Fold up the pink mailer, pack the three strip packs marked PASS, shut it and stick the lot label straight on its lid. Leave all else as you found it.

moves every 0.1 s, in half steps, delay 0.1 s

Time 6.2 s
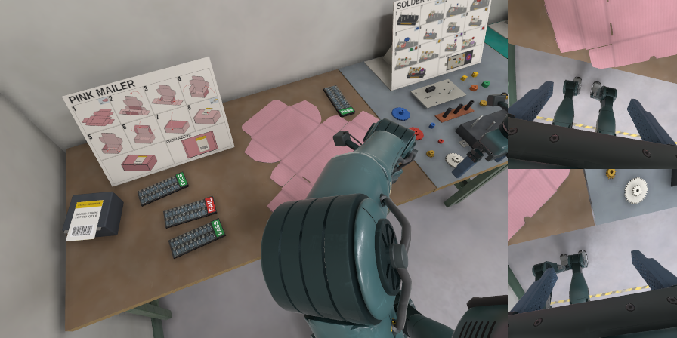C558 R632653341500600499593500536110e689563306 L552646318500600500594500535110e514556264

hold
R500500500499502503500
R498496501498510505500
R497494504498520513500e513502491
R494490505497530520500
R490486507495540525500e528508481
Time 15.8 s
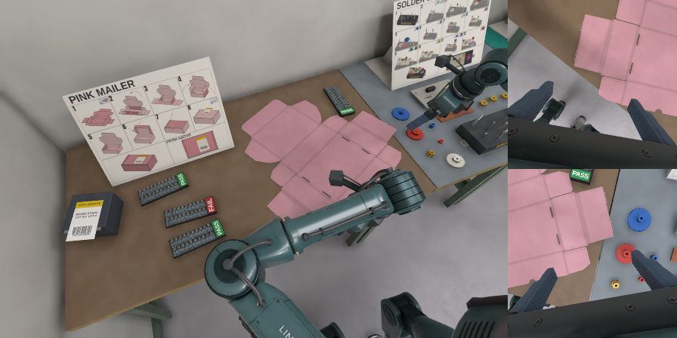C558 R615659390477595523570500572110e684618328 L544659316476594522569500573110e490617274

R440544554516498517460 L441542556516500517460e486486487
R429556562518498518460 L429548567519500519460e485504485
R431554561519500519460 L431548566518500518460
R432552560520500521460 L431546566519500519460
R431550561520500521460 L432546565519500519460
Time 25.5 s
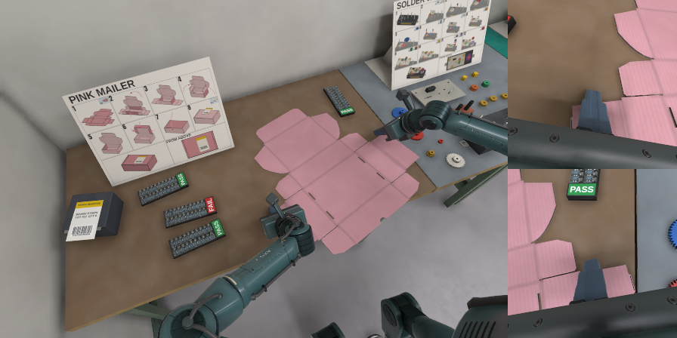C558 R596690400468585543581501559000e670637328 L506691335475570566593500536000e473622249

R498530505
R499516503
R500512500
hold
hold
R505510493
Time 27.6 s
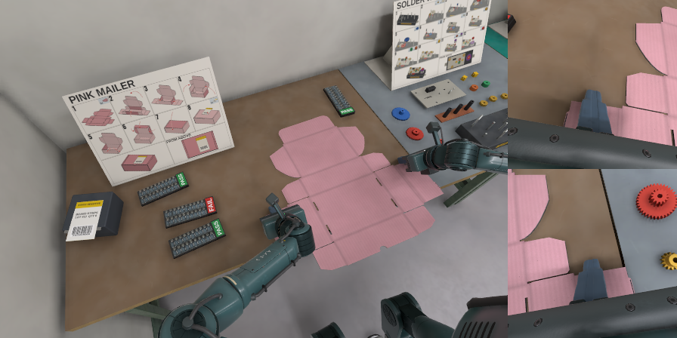C558 R612694374481584551593500536000e692638318 L506692335475571566593500536000e473622250

hold
hold
Le500510496
L501502502e499530485
Le500542478
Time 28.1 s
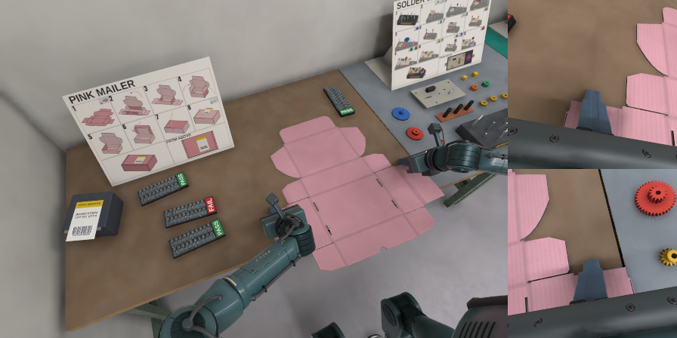C558 R612694373481584551593500536000e692638317 L506692335474571566593500536000e473623249

Le501544477
L501502502e504546478
L503504501499500498500e507548478
Le507544478
Le509544479
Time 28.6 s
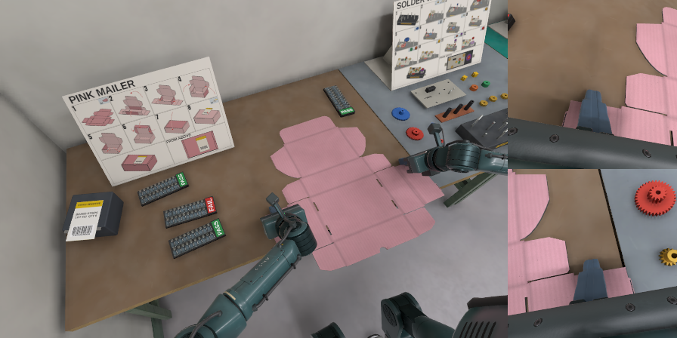C558 R612694373481584551593500536000e692638317 L506691335474571566593500536000e474635243

Le512546480
L503504501e515546481
Le513534486
hold
hold
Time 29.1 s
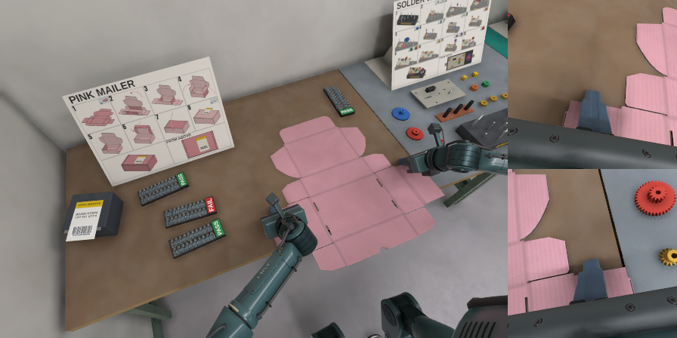C558 R612694373481584551593500536000e692638317 L505691335474570566593500536000e477646238

R493486488500500500510 L514484518488502490510
R483468475503500501513 L524466533479502482512
R474466459 L520458534486502478500
R473480440497500499521 L511466526498502474514
R472490420494500497500 L500470522510502472500
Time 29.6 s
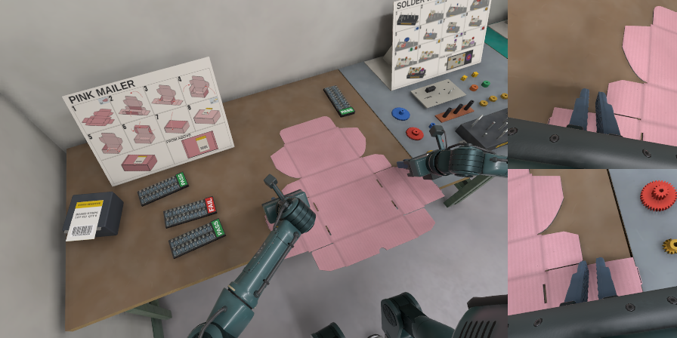C558 R608689366480583551593500536017e692638318 L509685341486579559593491535016e478643245

R470500408491500496521 L494474519520500469517
R469504403489500497500 L493476517522500468500
R469504403489500497520 L492476515522500468516
R470504405489500497500e461520511 L492476515522500468500
R470504405488500495520 L493476517522502468516
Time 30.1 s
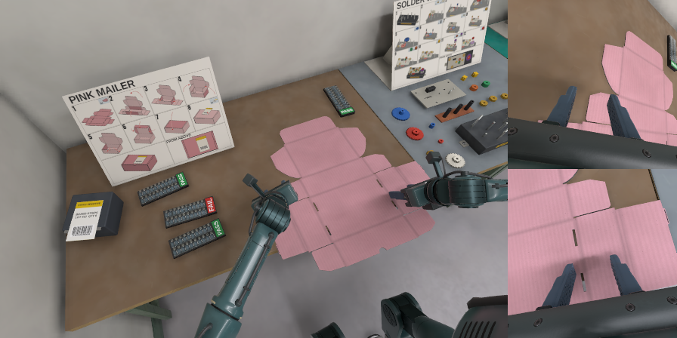C558 R600688340483588544593500536056e685643319 L508677346508568572586458530050e475643238

R470504405490500494500 L496478518522502468500
R471504411491500496513 L495480516522502468516
R476508429492500497500 L498480517518502466500
R482514448495500498500 L500486518514504463513
R490520469 L502490521513506459500
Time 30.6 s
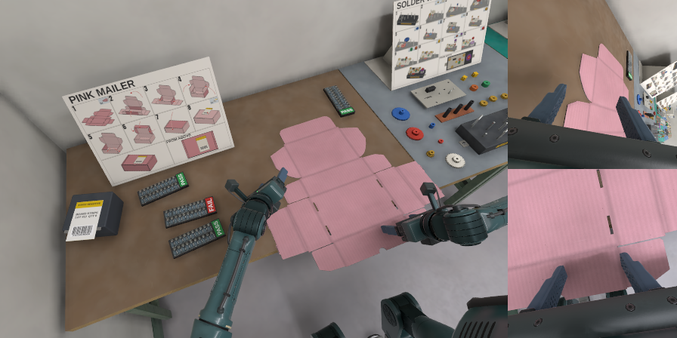C558 R592690317486592537593500536079e672651321 L507671350529548583568429517079e474643232

R495524487497498499500 L504494520510508459511e523540509
R497526499 L508494520509510457500
R499526503 L510496519508510455511
R499526503 L509494522510510454500
R499526503 L511496526509510457506
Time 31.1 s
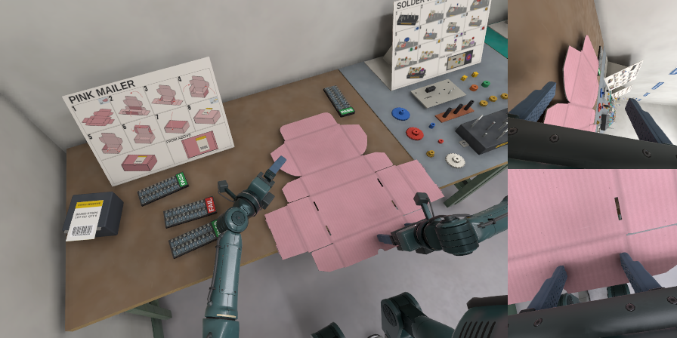C558 R591696315486593535593500536079e670654319 L508670356550524583534406506104e481654235

R499522503e504500498 L520500534506510461500
R501516502 L529502543505510466500
R501512502 L539502549504508473500
R501508502 L546504553501506481500
L549502555500504491500
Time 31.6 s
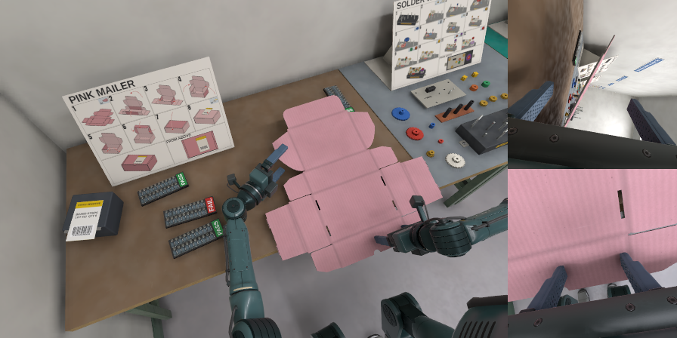C558 R591701315486593535593500536079e670655318 L515671367562501578502400499109e496663249

L544502549
L527502529500500500500
hold
L500500500
hold
R500498500
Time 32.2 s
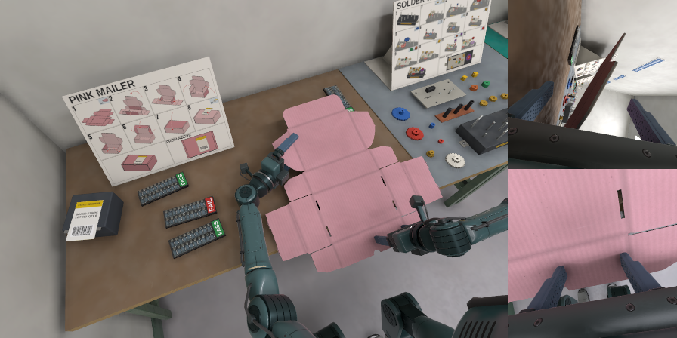C558 R591701315486593535593500536079e671655318 L523671376563499578500400499109e504662260

R500486500504500503500
R498472501509500504500
R495466507514500504500
R491468518514500506500
R485470535517500507500
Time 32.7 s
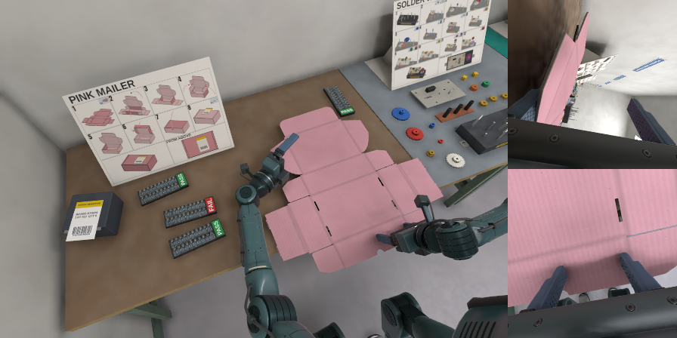C558 R591696316484590541593500536079e670655319 L523671376563499578500400499109e504662260

R478474552521500509500
R469478570523500510500e494482514
R467482583525500509500e492480515
R470492572524500508500e493490508
R477502555521500509500e496498502
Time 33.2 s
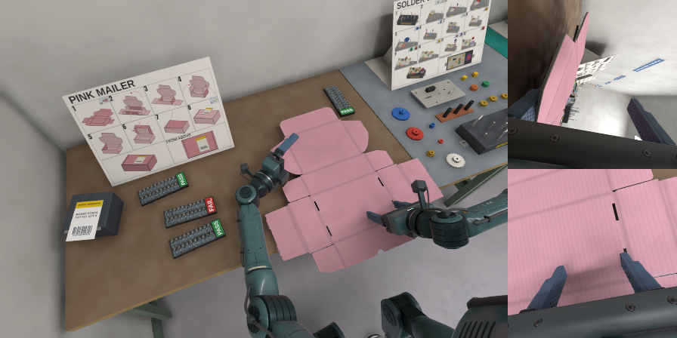C558 R584689332478578558593500536079e668651322 L523671376563499578500400499109e504662260

R485510535515500508500e501504497
R492518520512500505500
R497522506
R500522500503500501500
R500518500
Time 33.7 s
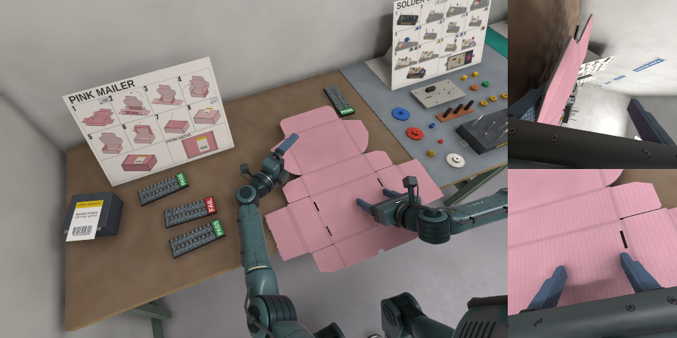C558 R580692341474568568593500536079e668652321 L523671376563499578500400499110e504662260

hold
hold
hold
R504522498
R504530498 L500494500500502500500
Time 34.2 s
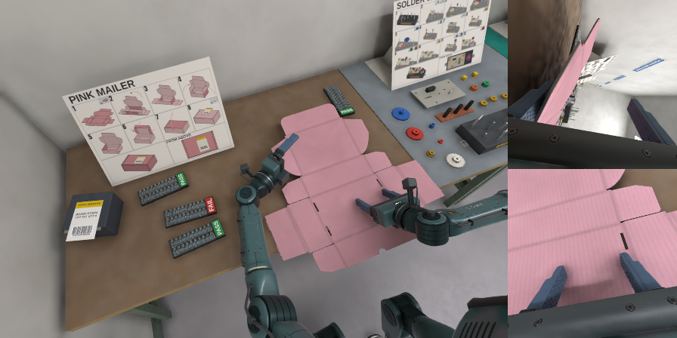C558 R580693341473567569593500536079e668652321 L523671376563499578500400499110e504662260

L503478494500510500500
R504528495 L510462488500518500500
L515450481502524504500e473474505
L521444471505528506500e471474501
L529440453515530510500e475484491
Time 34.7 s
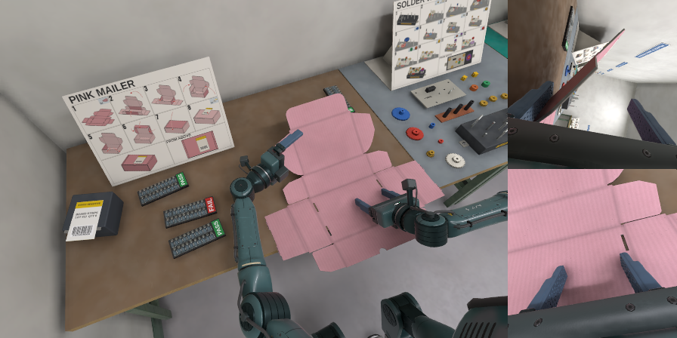C558 R580693342473566571593500536079e668653321 L525662372574500568501400498110e500659261

R504528495 L536442440521532514500e475490482
L538454430527528517500
L538466426533524519500
L536478422536520517500
L535488421536518517500
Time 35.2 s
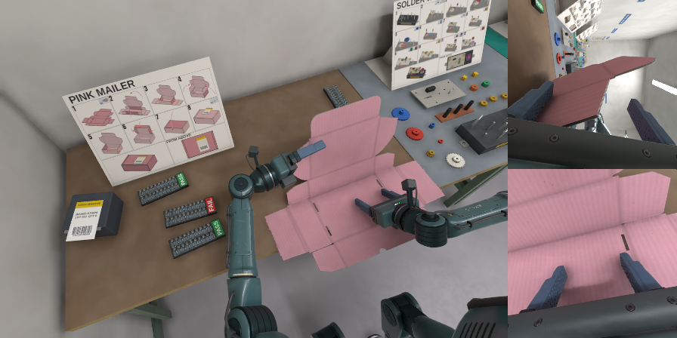C558 R580693342473566571593500536079e668653321 L535649353589499546515405471110e493657255

L532498420538514516500
L532508418540512515500e491522439
L532518418540508515500
L530526423540506515500
L528534429540504515500
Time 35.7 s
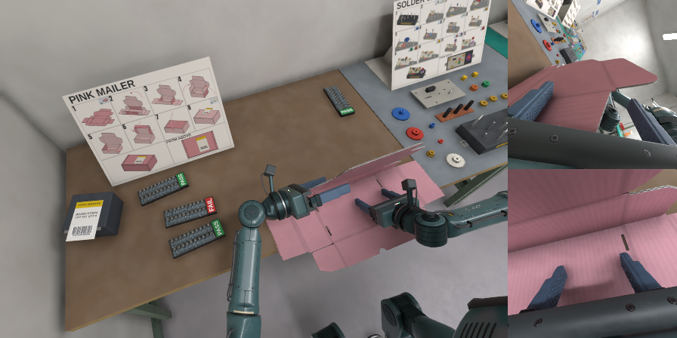C558 R580693342473566571593500536079e668653321 L545651330593500537525427437110e491664238

L526538434540502515500
L522538448533500512500
L513528468522500507500
L495504512494500497500
L479476554468500487500e483480550
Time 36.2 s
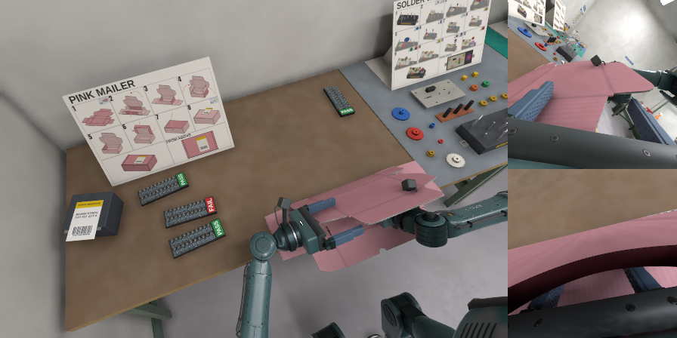C558 R580693342473566570593500536079e668653321 L550659316593500536531450419109e494671223

L470466572459498486500
L468466573456496485500
R505530497486500496500 L467472576457496482500
R505530497481500494500 L464482578458494481500
R505530497472500490500 L460498579459490483500
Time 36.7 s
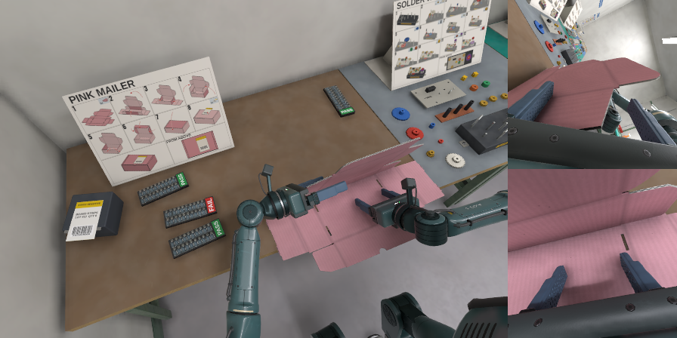C558 R580693342474568569593500536079e668653321 L541650336592499539522420445109e491664239

R505530497464500487500 L457510581459488483500
R504530498460500485500 L453516579460488485500
R504530498459500486500e486484512 L451516566462486488492e499468541
R504530498456502485500e483484511 L444520532464484501500e475468504
R504530498455502483500 L437526497467482515480e456470471
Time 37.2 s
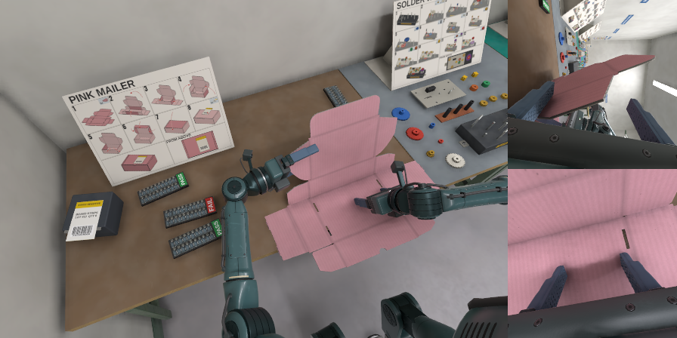C558 R580694342482587546593500536079e665648324 L529652355587503549514403480103e492657254

R504530498458500484500 L441530486470484520500
R503530496464500487500 L449534488474486520478
R503528496470500491500 L464542496478488518500
R503528496475500491500 L476546501480492517471
R503528496478500493500 L483550507482492516500
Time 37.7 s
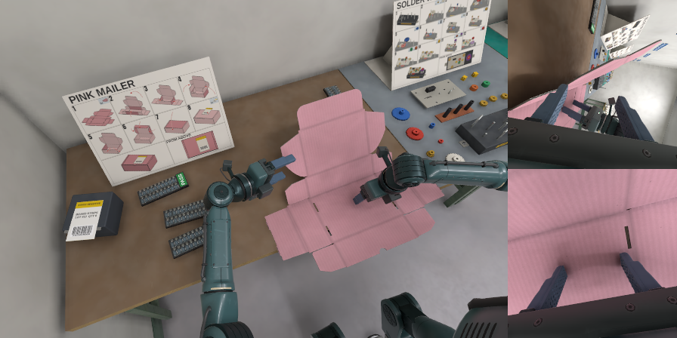C558 R580694342494598516593500536079e658645327 L516661352577530556531405508066e483650247

R504528498481500494500 L486552507481492515468
R504528498483500493500 L488554507481492515500
R504528498484500495500 L489548508484494513500
L492530506490496507500
L497512504
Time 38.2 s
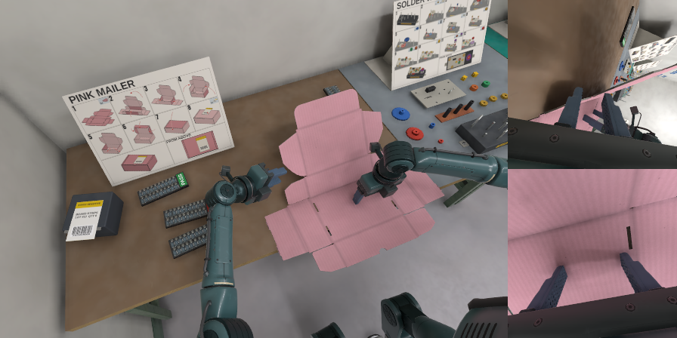C558 R580695342500600501593500536079e654644328 L512674353568548555542413525030e482648249

hold
R504526498497500499500
hold
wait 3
L499504503
L500506504
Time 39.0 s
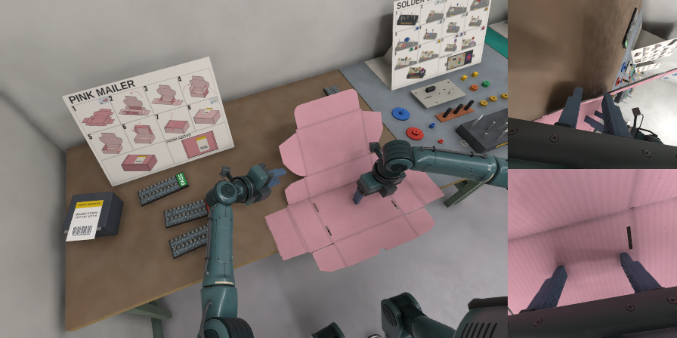C558 R580695342500600501593500536079e653644328 L512675353568549555542413526030e483648249

hold
hold
hold
L518542504488492511479
L535576502476486519470e500498504
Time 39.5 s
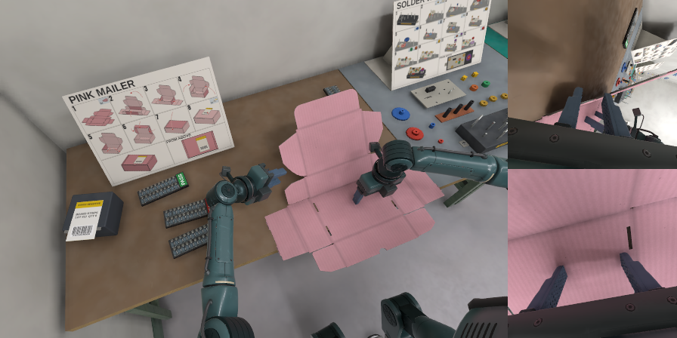C558 R580695342500600501593500536079e653644328 L512676354567551555543414527030e483648249

L537560485482488516500e490494489
L531526464489492510500
L531502448493496504500
L544496441
L546490451
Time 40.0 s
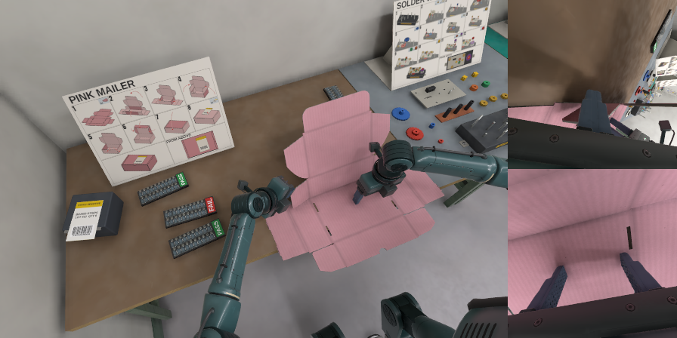C558 R580695342500600501593500536079e653644328 L522685345556564553549423541000e479646244

L549486465
L552490484
L555492501
L551498516
L545502526
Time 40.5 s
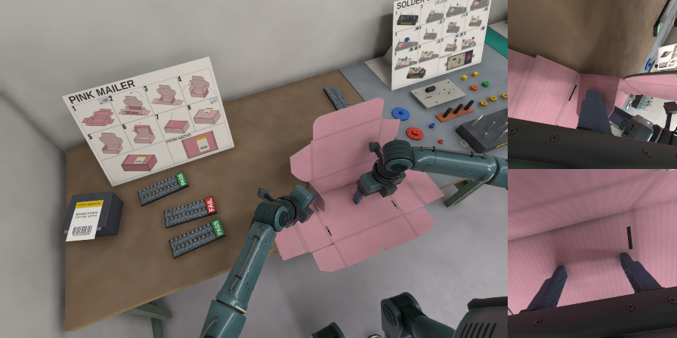C558 R580695342500600501593500536079e653644328 L536682339556564553549423541000e478646240

L536508533
L526512536
L517516532
L509516527501500502500
L505512522
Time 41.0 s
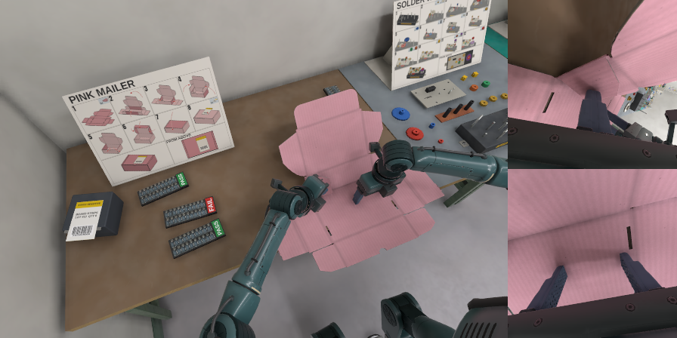C558 R580695342500600501593500536079e653644328 L544684347557564553549423541000e483649250

L503510514
L500508509
L499504503
L493490486
L482480466
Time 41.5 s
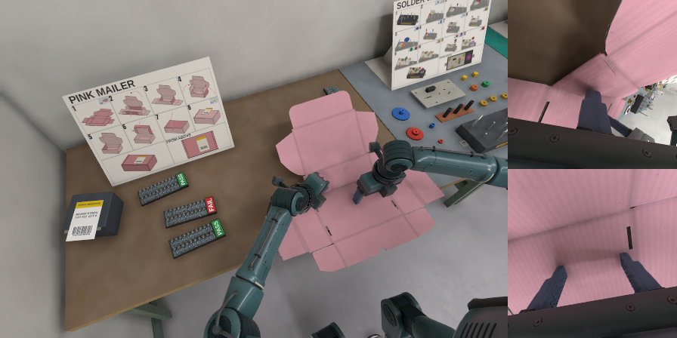C558 R580695342500600501593500536079e653644328 L545685349556564553549423541000e485650252

L463480459e466478457
L446486463e466476452
L432494474
L426504484
L450506495
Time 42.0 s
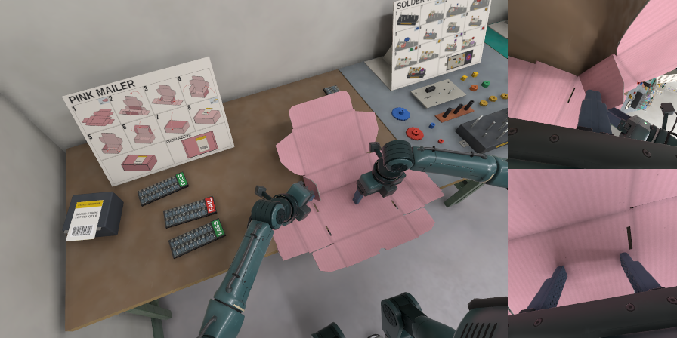C558 R580695342500600501593500536079e653644328 L531681339556564553549423541000e477645241

hold
hold
hold
hold
hold
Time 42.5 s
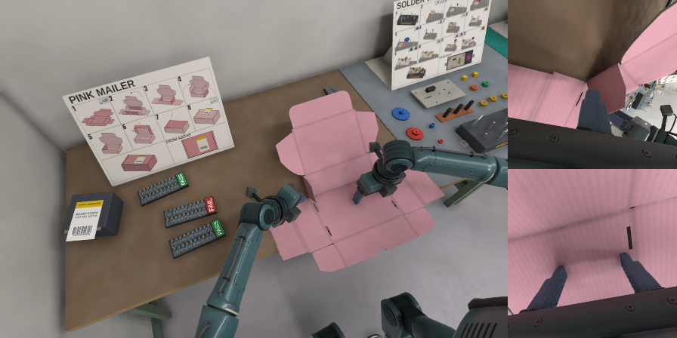C558 R580695342500600501593500536079e653644328 L527681339556564553549423541000e476644238

L513502459499506519500
L524500417497514538500
L529498404496516545500
L532500406495516543500
L544502411490514541500
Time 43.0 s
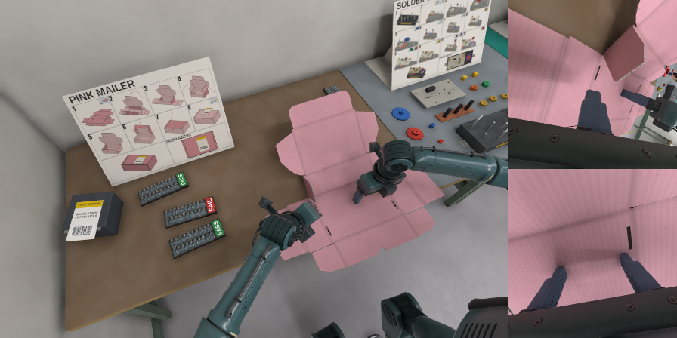C558 R580695342500600501593500536079e653644328 L532681322541578547571440536000e472639232

L554502418482514539500
L563504426476512535500
L571506433470508534500e538514598
L577512439469506532500e555518613
L573520446473506530500e568524609
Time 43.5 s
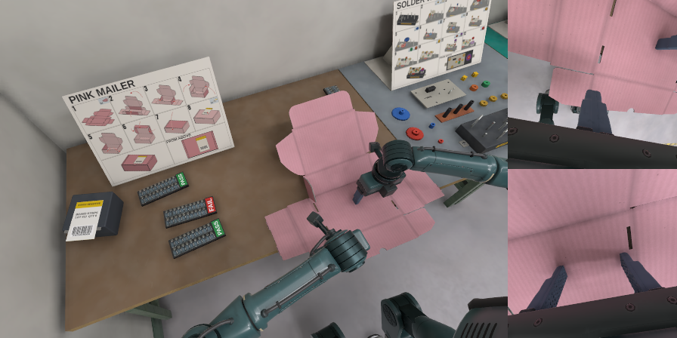C558 R580695342500600501593500536079e653644328 L550682300516595527590475536000e476640244

L566534454482504525500
L557550466491502523500
L541566483504500520500
L523572501516500517500
L508562520528500515500
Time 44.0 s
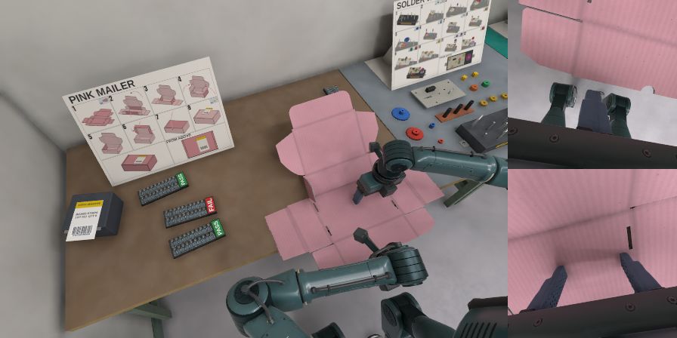C558 R580695342500600501593500536079e653644328 L565696291494598519593499536000e495649265

L494542537534500514500
L490510537528500510500
L489480531517500507500e498484513
L492460520503500501500e492474515
L493448517491500496500
